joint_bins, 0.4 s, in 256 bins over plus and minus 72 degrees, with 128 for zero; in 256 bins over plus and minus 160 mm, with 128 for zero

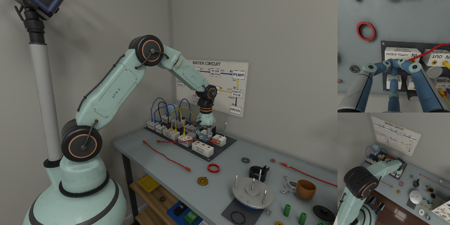R joints 13 32 91 2 49 -76, 515 -121 110, -1 -1 -100, 46 89 -1, 0, tips 0 -8 147, 5 0 145, -9 6 148. Torso joints 274. Base. Camera -154 -593 590, 62 69 -38, 73 -68 -5

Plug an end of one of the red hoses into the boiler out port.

133 137 122 129 125 123 42 128 128 128 128 128 128 128 128 128 128 128 128 128
